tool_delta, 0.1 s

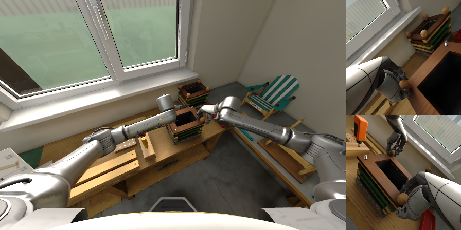R 200 600 479, 0 100 1, -65 -1 76, 39, tips 14 23 134, 25 78 135, 7 78 136, -11 79 132. L -36 598 534, 0 100 1, 14 1 -99, 23, tips 15 -31 134, 25 -70 135, 7 -70 135, -12 -64 132. Base. Head 0 49. Camera 786, 0 75 66, 100 0 0

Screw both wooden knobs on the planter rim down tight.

R500500500500500500499t501500500i500500500m500500500r500499500 L499499499500500504485t503468487i498519493m500510496r500500500 B500500500 E499500
